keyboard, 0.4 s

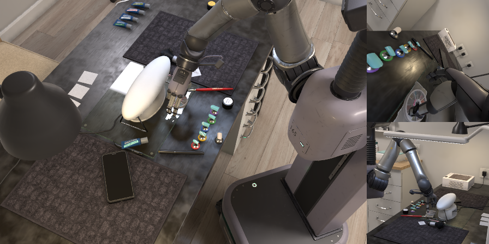R -3 853 696, -10 99 5, -43 0 -90, 72, tips 13 -3 104, 20 82 105, 5 82 105, -8 34 55. Camera 886, 1 81 59, 100 -1 0

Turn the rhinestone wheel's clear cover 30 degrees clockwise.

> a1 f2 s2
